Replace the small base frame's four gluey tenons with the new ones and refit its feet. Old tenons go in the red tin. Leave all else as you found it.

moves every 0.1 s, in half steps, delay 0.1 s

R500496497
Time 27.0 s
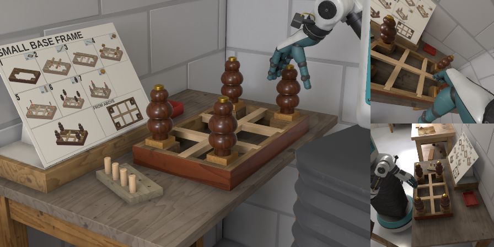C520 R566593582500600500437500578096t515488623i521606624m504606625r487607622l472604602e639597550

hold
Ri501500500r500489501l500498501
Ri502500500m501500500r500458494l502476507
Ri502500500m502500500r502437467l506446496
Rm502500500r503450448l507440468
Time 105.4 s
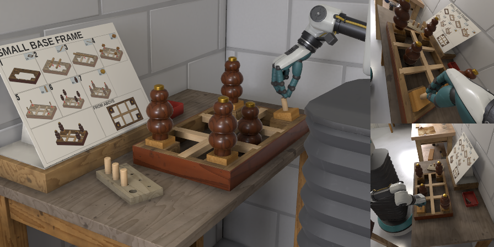C520 R572613621500600500401500488000t515541624i523551625m506550625r490541561l479540555e651571569

R501512499
R503516500t501507498i499496499m500498500
R504520499i499493498m500496500r500500501l500500501
R503524497
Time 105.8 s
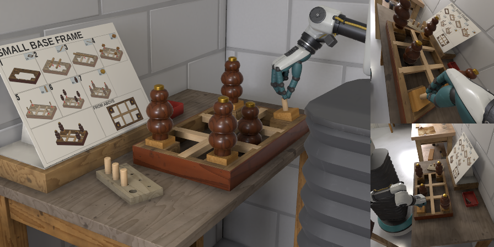C520 R572614621499600501401499488000t515541624i523550625m506548623r490541561l479540555e650572569

R503528497t501509497i499497499m500499501
R503532497t501511496m499499500r500501499l501500500
R506534497i499497498l501500499
Rt501513495i499496498m500498500
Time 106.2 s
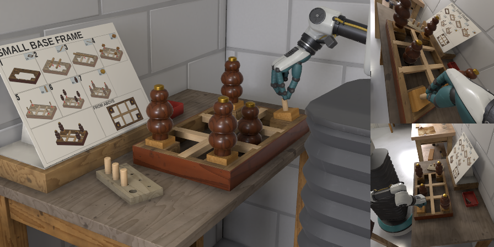C520 R572614621499600501401499488000t515540624i523549625m506547622r490541561l479540555e649572569

R504530499
Rt501514495i498495498m500497500r500500498l500501499
Rt501515495i498494498m500496500
R502530496t501512496i498493498m500496501l500501499
R502534496t501510497i499494498
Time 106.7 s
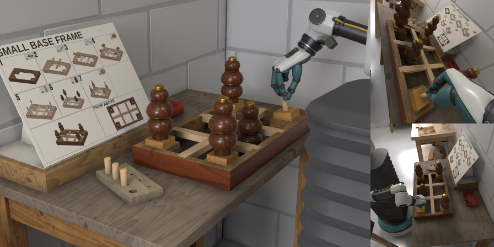C520 R572615621499600502401499488000t515541624i523549625m506547622r490541559l479541554e649572569

R502536496t500507498i499495499m500498502r500500501l500499501
R501536499
R504536502
R504534502m500501502r500500502l501500501
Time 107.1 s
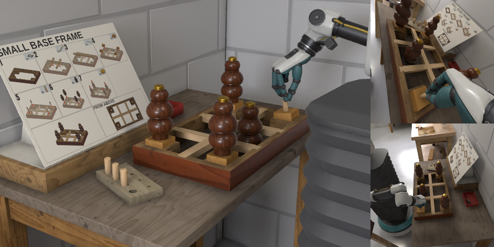C520 R572615621499600501401500488000t516539625i524548625m506544622r490541560l478540555e649573568

R504534502
R500534500
R496530501
R491532502
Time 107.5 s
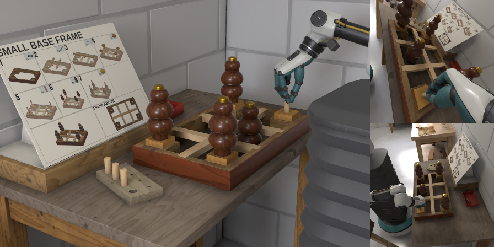C520 R574616620500600501401500488000t517539625i524548625m506543622r490541561l479540555e649573568

R490532504
R490534507
R491534508
R497534508
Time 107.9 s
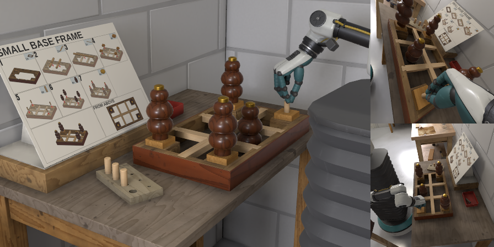C520 R573616620500600500401500488000t517538625i524547624m506542621r490541562l479540555e648574568

hold
R496534504
R494534503
R491534502
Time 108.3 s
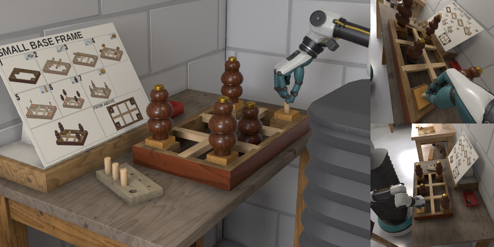C520 R573616621500600500401500488000t517538625i524547625m506542621r490541562l479540555e648573568

R490534504
R490534507
R491534508
R494534508
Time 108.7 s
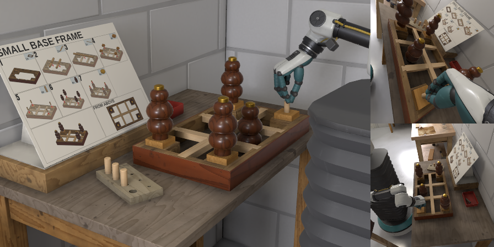C520 R573616621500600500401500488000t517538625i524547624m506542621r490541562l479540555e648574568

R495534507
R494534505
hold
hold
R493534504
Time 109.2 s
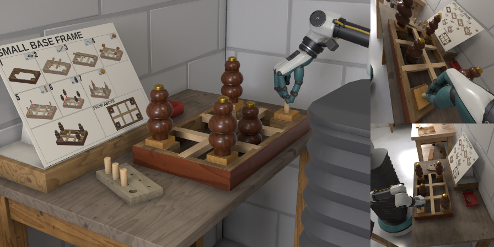C520 R573616621500600500401500488000t517538625i524547625m506542621r490541562l479540555e648573568

R491534502
hold
R490534507
R491534508
R494534508
R495534507
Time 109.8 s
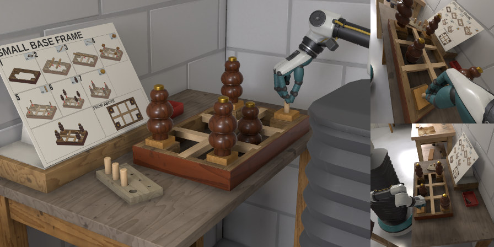C520 R573616621500600500401500488000t517538625i524547624m506542621r490541562l479540555e648574568

R497534503
R494534503
R491534502
R490534504
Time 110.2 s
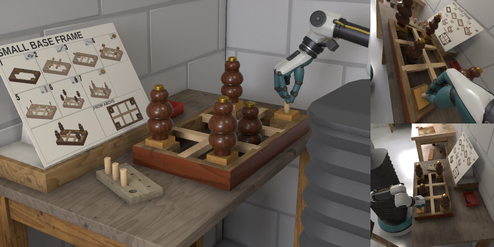C520 R573616620500600500401500488000t517538625i524547624m506542621r490541562l479540555e649573568

R490534507
R491534508
R494534508
R495534507
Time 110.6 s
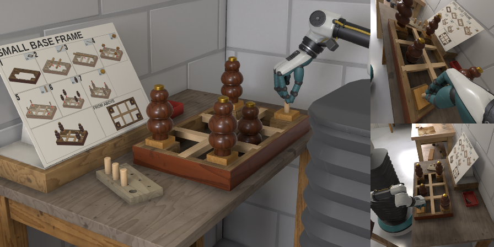C520 R573616621500600500401500488000t517538625i524547624m506542621r490541562l479540555e648574568

R497534503
hold
R493534504
hold
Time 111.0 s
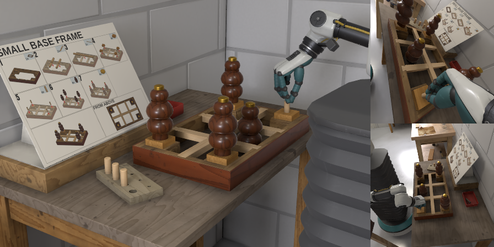C520 R573616620500600500401500488000t517538625i524547625m506542621r490541562l479540555e649573568

hold
hold
R491534502
R490534501
R490534504
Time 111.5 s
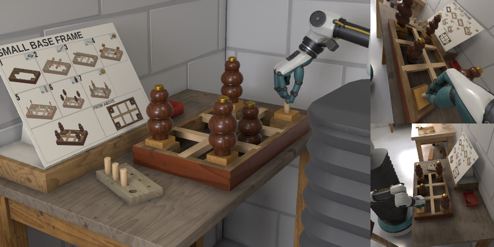C520 R573617620500600501401500488000t517538625i524547624m506542621r490541562l479540555e648574568

R491534508
R495534510
R497534508
R497534506
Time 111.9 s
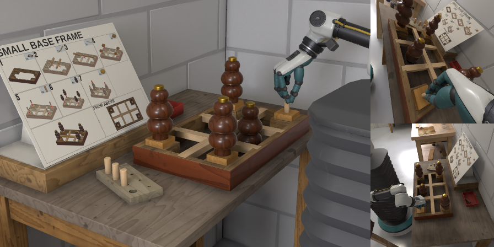C520 R573617621500600500401500488000t517538625i524547625m506542621r490541562l479540555e648574568

R497534503
R493536501
R490536501
R488534505
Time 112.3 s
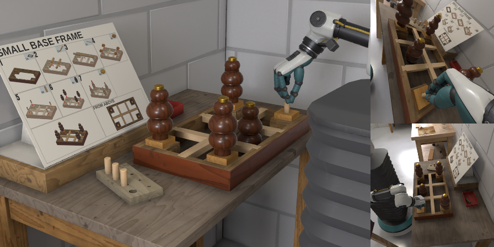C520 R573617620500600501401500488000t517538625i524547624m506542621r490541562l479540555e649573568

R490534509
R493534510
R497534508
R500534506
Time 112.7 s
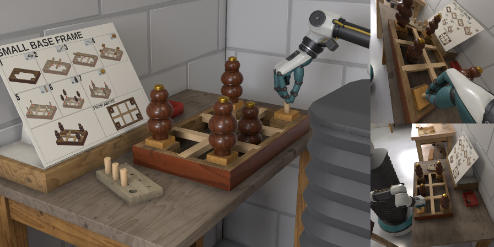C520 R573617621500600500401500488000t517538625i524547624m506542621r490541562l479540555e647574568

R499534501
R494534503
R493536504
hold
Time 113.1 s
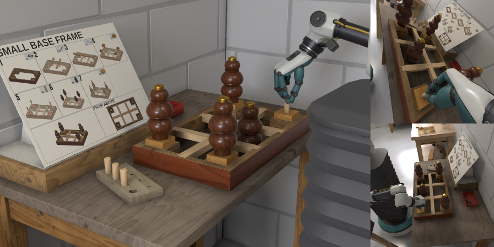C520 R573617620500600500401500488000t517538625i524547625m506542621r490541562l479540555e649573568

hold
R493534504
R491534502
R490536504
R490534507
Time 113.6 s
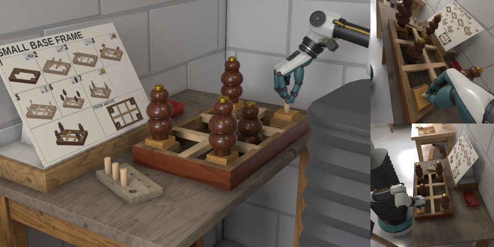C520 R573617620500600501401500488000t517538625i524547624m505542621r490541562l479540555e648574568

R493534510
R495534510
R498534507
R498534504
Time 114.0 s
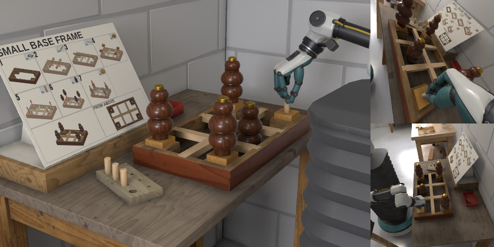C520 R573617621500600500401500488000t517538625i524547625m506542621r490541562l479540555e648574568

R496534501
R492534500
R489534502
R488534508
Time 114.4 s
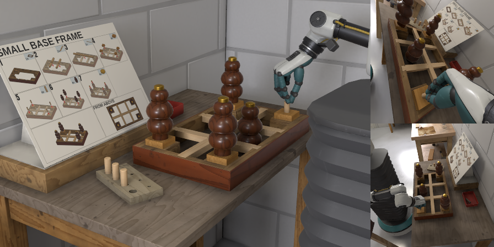C520 R573617620500600501401500488000t517538625i524547624m505542621r490541562l479540555e649573568

R493534510
R495534510
R498534507
R498534504
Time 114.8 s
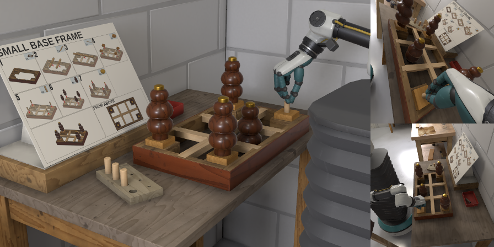C520 R573617621500600500401500488000t517538625i524547625m506542621r490541562l479540555e648574568

R497536503
R493534504
hold
hold
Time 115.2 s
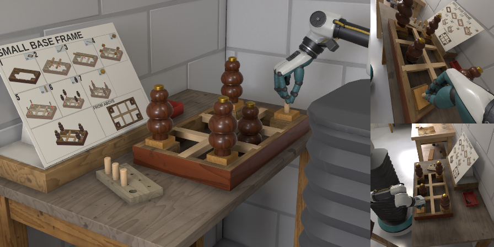C520 R573617620500600500401500488000t517538625i524547625m506542621r490541562l479540555e649573568

R491516505
R490496504i499497499
R486480502t498501499i501505502m501512504r500499501l500500501
R487470498t498501499i500504500m501510502r499500502l500500502
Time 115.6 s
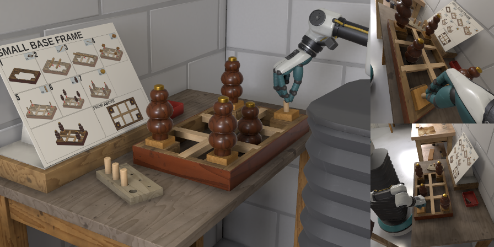C520 R573615621500600500401500488000t517539625i524548625m506544623r490541562l479540555e649573568

R492468494t498486500i500518500m501522502l500500503
R499472493t499473501i501531501m500528501r500500502l500500502
R500482494t500464500i500536500m500538500r500500502
Rt500471499i499530499m499530500l500499501
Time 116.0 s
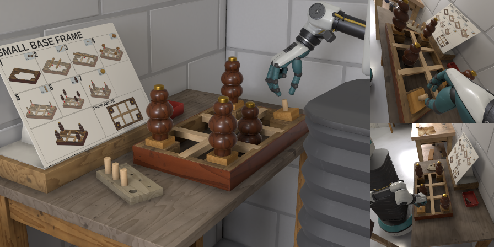C520 R571610621500600500401500488037t515521625i525573627m507572626r490541564l479540558e650571570

Rr500499501
Rt500493500r500499501
hold
hold
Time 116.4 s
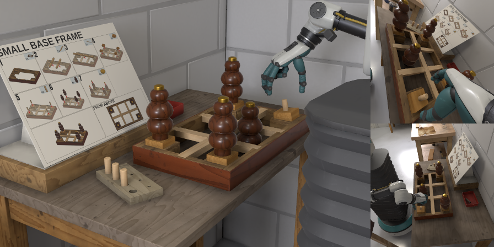C520 R571610621500600500401500488083t515498624i524596625m506596625r490540566l478539559e650570570

hold
hold
R499498499501506499500t500504500i500494500m500495500
R499500499502514496500
R499502499500522494500m500495500
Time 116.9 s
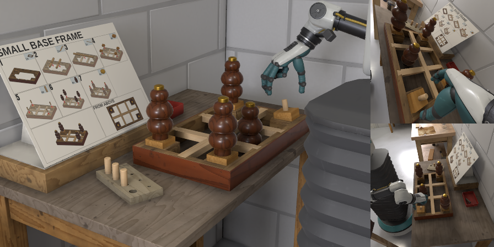C520 R571610621500600500400500491078t515500625i524593625m506593625r490540566l478539559e651570570

R497504497499528493500t500499500m500499500
R499506499500532492500t500504500i500497500m500497500r500500499
R499508499500532492500t500502500i500500501m500499500r500500501
R499510499499534490500t500504500i500498500m500497500r500501500
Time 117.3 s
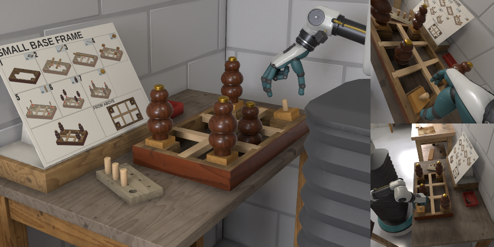C520 R571612621506600499401506512071t515503625i524589625m506590625r490540565l478539559e650573567

R499514499498534491500t500500499i500501500m500501500r500500501
R497514500498534491500t500499500
R497514500498534491500
R497514500498534491500
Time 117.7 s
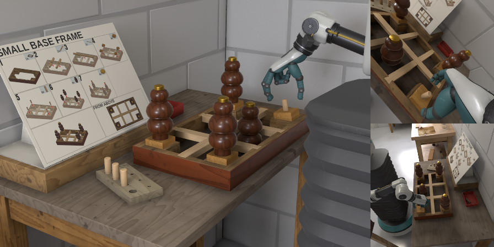C520 R571615621511599495408513536071t515504624i524590625m506590625r490540566l478539559e646579563

R500518500498532491500
R501526499497522494500
R503534494499514496500
R505534493
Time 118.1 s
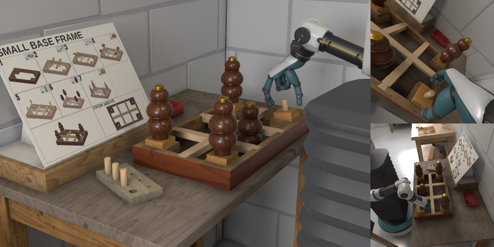C520 R572620621515598490417518553072t515503625i524590625m506590625r490540566l478539559e640584559

R505528493
R503514497
R500502497
hold
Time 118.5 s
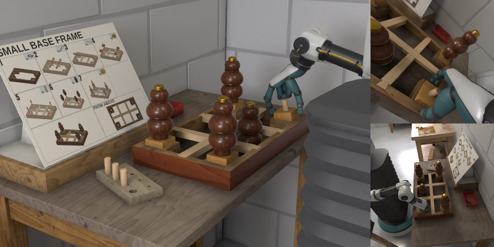C520 R573625621515598490418518555072t515503625i524590625m506590625r490540566l478539559e640586556

Rt500503500i500495500m500495500
hold
Rt500503500m500495500
Rt500503500i500495500m500495500
Rt500503500i500495500m500495500
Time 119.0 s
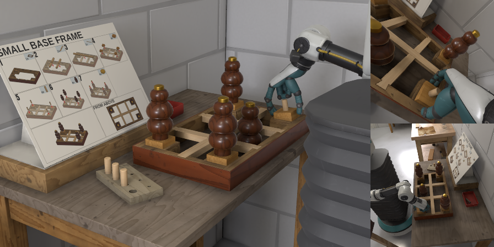C520 R573625621515598490418518555064t515506625i524585625m506585625r490540566l478539559e640586556

Rt500503500i500495500m500495500
Rt500503500i500495500m500495500
Rt500503500i500495500m500495500
Rt500504500i500495500m500495500
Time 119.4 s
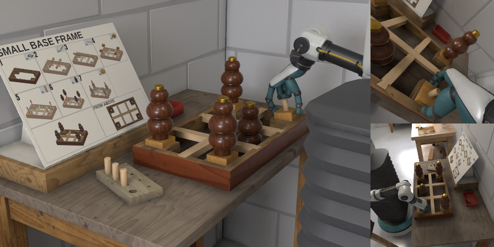C520 R573625621515598490418518555054t515509625i524578626m506578625r490540566l478539559e640586556

Rt500499500i500499500m501500500
Rt500505499i500498499m500498499r500500499
Rt500512499i499496499m500496499r500500497l501500498
Rt501516498i499493499m500494498
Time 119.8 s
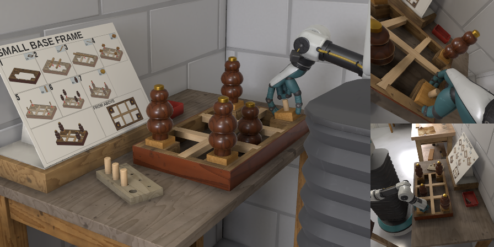C520 R573625621515598490418518555052t515510624i524577625m506577625r490540566l478539559e640586556

Rt501514499m500494498r500500497l501501497
Rt501515499i500491499m500491498r500500497
R500496497503500503500r500500497l501500498
R500494497504500507500r500500497l500500498
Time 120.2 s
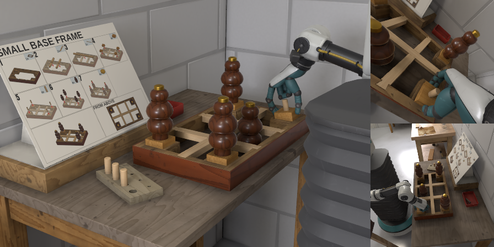C520 R572625621515598490418518555050t515511624i524576625m506576625r490540562l479540556e640586556

R503492497505500509500r500500497l500500498
R503492497505502509500
R502492496507500507500t501516498r500501497l500501498
R502494496507500507500
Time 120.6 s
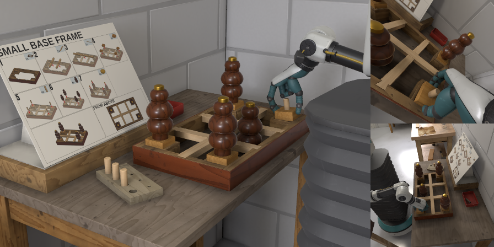C520 R573625621509599494418511556050t515510624i524576625m506576625r490540559l479540553e645585556

hold
R499496499r500501499l500501499
hold
hold
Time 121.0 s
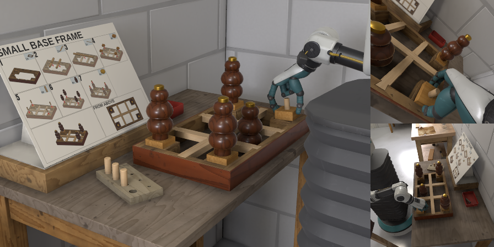C520 R573624621506600496417507556050t515511624i524576625m506576625r490541557l478541552e648585555

R499496499501500501500t502516499r499501499
hold
R500498497500500500500
R500498497
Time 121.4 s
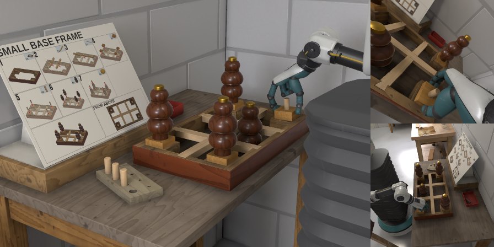C520 R573624621506600497417507556050t516510624i524576625m506576625r490542556l478542551e648585555

hold
R497496500500502500500
R496494498501504501500
R496496498
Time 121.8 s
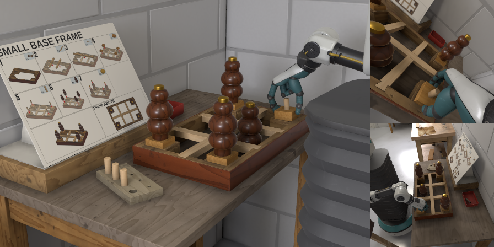C520 R573624621506600496418507557050t516510625i524576625m506576625r490542556l478542551e648585555

R499498499501500501500
R499498499501500504500
R500498497503500506500
R502500496505500506500
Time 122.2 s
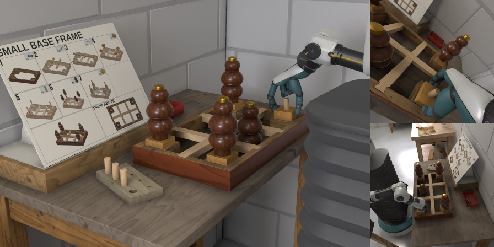C520 R572625621503600497418504557050t515510625i524575625m506576625r490542556l478542551e649585555

R502500496505500506500
R500500497
R500500497
R499502499
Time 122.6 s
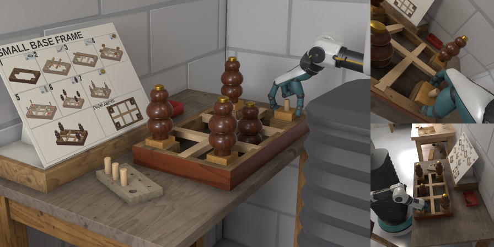C520 R573625621500600500418500557050t515510625i524576625m506576625r490542556l478542551e652584554

R499502499
R499502499
R499502496
hold
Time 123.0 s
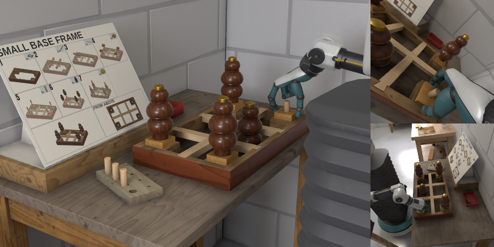C520 R573626621500600500418500557050t516510625i524576625m506576625r490542556l478542551e651585553

R499500499
R499500499
R499500499
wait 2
Rt501508500i499496500m500497500
Rt501500500i500500501m500499500
Rt500498500i500502500m500502500
Rt500496500i500504500m500504500
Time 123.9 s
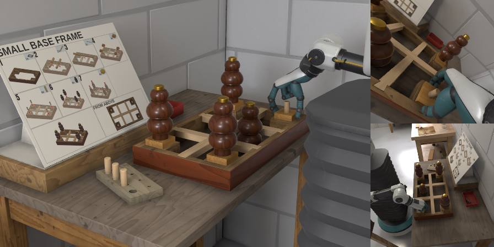C520 R573627621500600500418500557052t515509625i524576626m506576625r490542556l478542551e651585553

R500500497t500492500i500512499m500512500r500499502l500499501
Rt500494500r501497503l500500503
Rt500499500i500507500m500508500r500499506l500499504
Rt500503500r500500504
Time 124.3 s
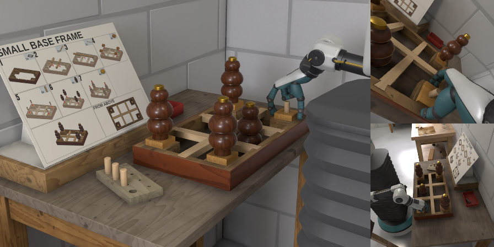C520 R573627620500600500418500557069t515502625i524586625m507586625r490541558l478541552e651585553

R499488499r500499503l501498504
R499474499r500500502
R499464499501494501500t500510500i500489500m500488500r500500504l501499504
R499466499501484501500t500511500
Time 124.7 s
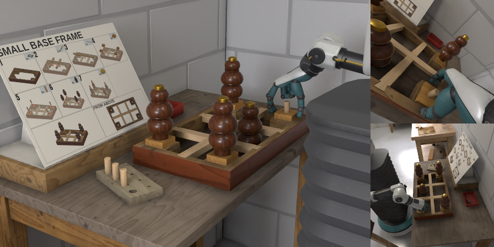C520 R573625620500600500418500557069t515505625i524588626m507589625r490539563l478539557e652584554

R500470497500474500500t500510500i500489500m500488500
R500468497500468500500t500510500i500489500m500489500
R501468499500468500500t499509500i500494500m500495500
R501470499500466500500t499508500i500494500m500495500
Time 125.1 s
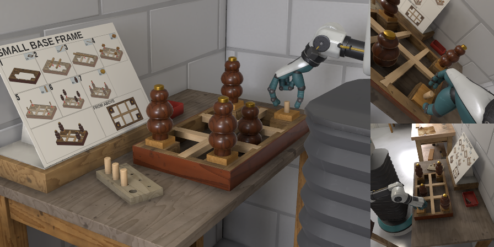C520 R573619620500600500410500543042t516517625i524574626m507574625r490540566l479539560e656578559

R500476497500466500500t501511497i499492498m500493498r500500499l500500499
R500478497500466500500t500502500i500498500m500498500r500501500
R500482497500466500500t500499500
R501486499500466500500r500500501
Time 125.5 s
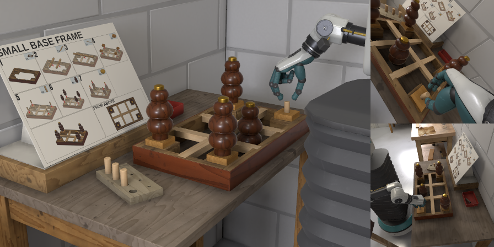C520 R573614620500600501402500519023t516528623i524566625m507566624r490540565l479539559e658571565

R501488499499468501500i500501500l500500501
R500492497499474499500
R502494496499480499500
R500496497500484500500
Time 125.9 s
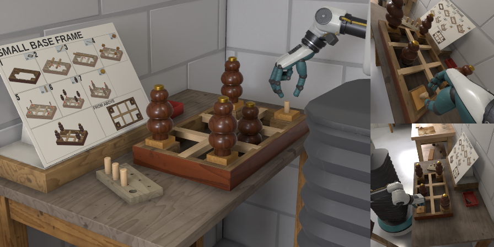C520 R574612620500600500400500496029t515525624i524568625m507568625r490540566l478539560e656569569

R500496497500490500500
hold
hold
hold
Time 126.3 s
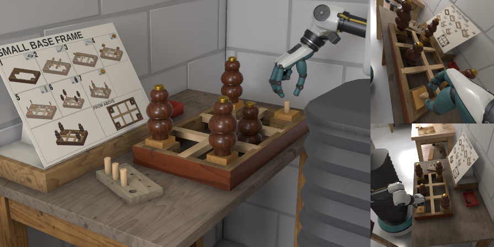C520 R574612620500600500401500488029t515525624i524569625m507568625r490540566l478539560e654569570

Rt500505500i500495500m500495500
hold
Ri500495500m500495500
Rt500504500i500495500m500495500
Ri500495500m500495500
